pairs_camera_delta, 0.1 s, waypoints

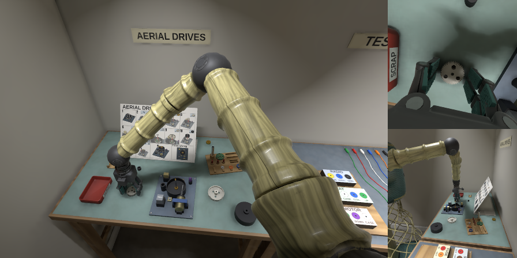R -295 283 899, 0 77 63, 100 5 -7, 66. Base. Head -28 39. Camera 1634, 0 -77 -63

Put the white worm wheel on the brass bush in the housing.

position x=+0 y=+0 z=+0 rotation rx=-0.1 ry=-0.7 rz=-0.3 grip=-28 | base forward=+0 left=+0 turn_left=+0.1 | head pan=+0.4 tilt=-0.1
